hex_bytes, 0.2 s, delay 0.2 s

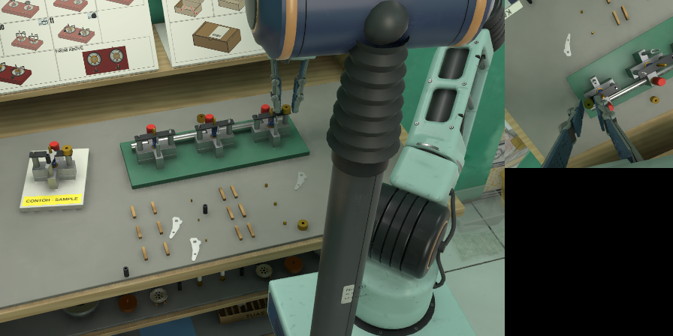R 93 873 1193, 0 100 0, -100 0 -7, 25. Camera 979, 2 66 75, 100 -2 0

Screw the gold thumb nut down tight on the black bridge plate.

8017FE8048007FF86EFFF
